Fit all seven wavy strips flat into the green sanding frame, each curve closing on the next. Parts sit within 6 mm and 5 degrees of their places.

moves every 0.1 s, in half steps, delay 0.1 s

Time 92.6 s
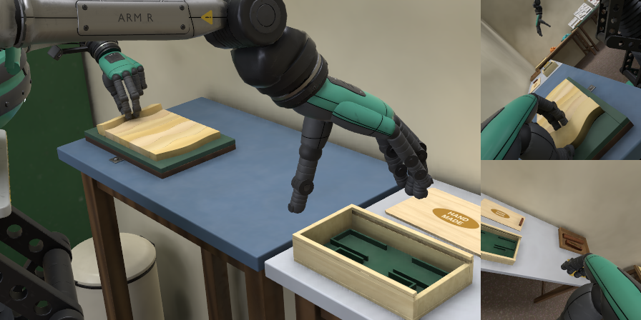C525 R522597432499600500596500529096t515488623i521606624m504606625r487607622l472604602e427533383 L429652647523594473455535582028t516477624i524434625m506433625r490457556l478458551e369600614

L501482498t500502500i500498500m500498500e489490503
L498464496499500502500t500502500i500498500m500498500e474478508
L486442485506500506500t500505500i500493500m500494500r500501502l500501501e450476499
L475426472513500510500t500510500i500488500m500489500r500500504l500502504
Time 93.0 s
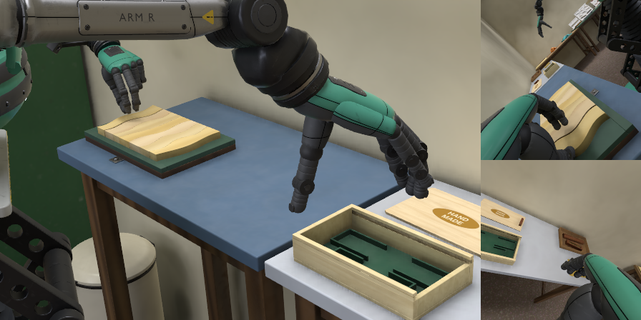C525 R522597432499600500596501529096t515488623i521606624m504606625r487607622l472604602e427533383 L429647646521594473454534582033t516479624i524431626m506430625r490457556l478458551e366598615

L462418462519500516500t500514500i500484500m500485500r500501503l500501503
L453418454521500519500t500517500i500482500m500483500r500501506l501501505e419468476
L452420451523500520500t500518500i500482500m500482500e424464476
L455428451523500520500t500518499i500482499m500482499r500500504l500500503e436462479
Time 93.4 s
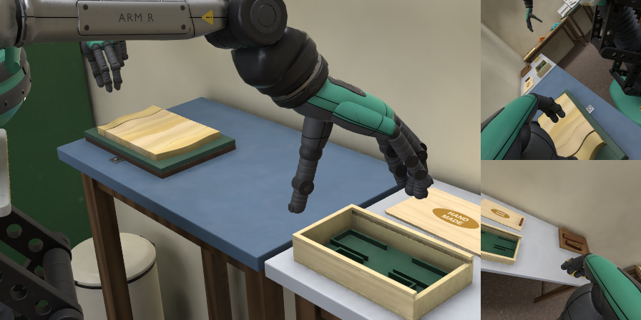C525 R522597432499600500596501529096t515488623i521606624m504606625r487607622l472604602e427532383 L419628637509599491451512586074t515498624i524409626m506410626r490459563l479460556e346591610

L465446461516500516500t500514498m500484499r500500502l500500502e456472484
L477466475510500510500t500508499m500490500r500500502l500500502e477482491
L487484490503500506500i500495499
Lr500501501
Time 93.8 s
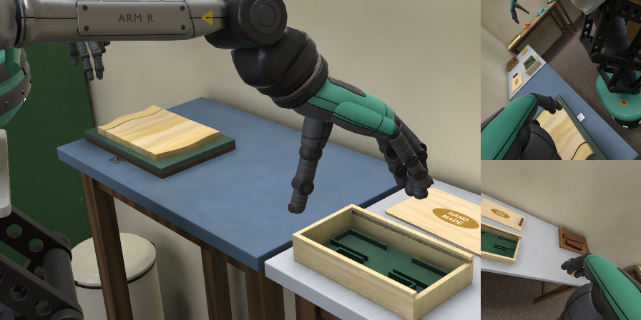C525 R522597432499600500596501529096t515488623i521606624m504606625r487607622l472604602e427533383 L413620632500600500450500587096t515512623i524396625m507394625r490459565l478460559e339587607

Lr500501501l501501501
hold
hold
hold
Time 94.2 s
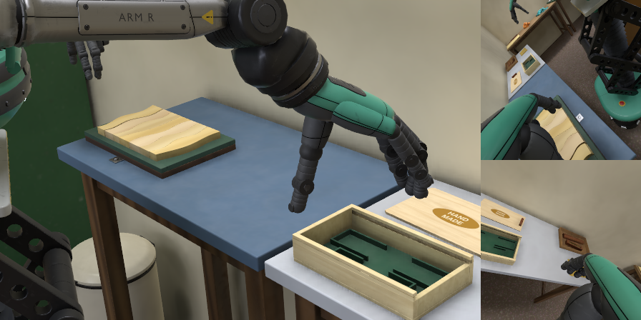C525 R522597432499600500596501529096t515488623i521606624m504606625r487607622l472604602e427533383 L413620632500600500450500587096t515512623i524394624m507394626r490460566l479461560e340587607

hold
hold
hold
hold
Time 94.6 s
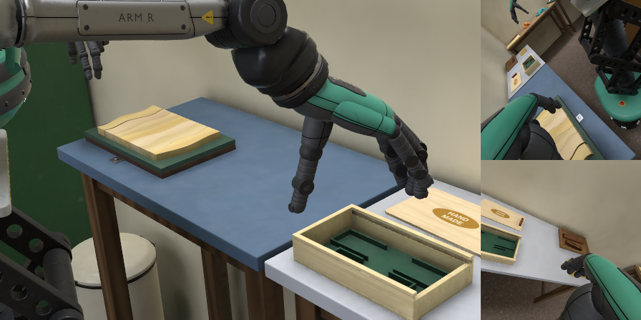C525 R522597432499600500596501529096t515488623i521606624m504606625r487607622l472604602e427533383 L413620632500600500450500587096t515512623i524394624m507394626r490460566l479461560e340587607

hold
hold
hold
hold
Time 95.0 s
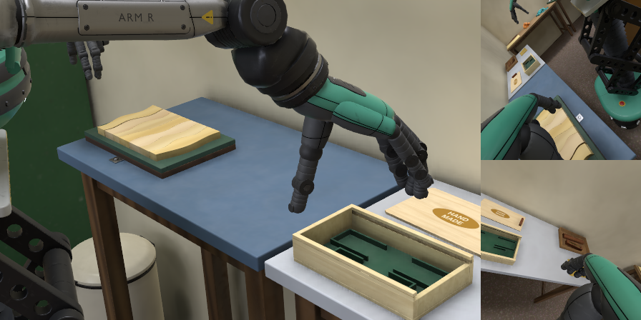C525 R522597432499600500596501529096t515488623i521606624m504606625r487607622l472604602e427533383 L413620632500600500450500587096t515512623i524394624m507394626r490460566l479461560e340587607

done
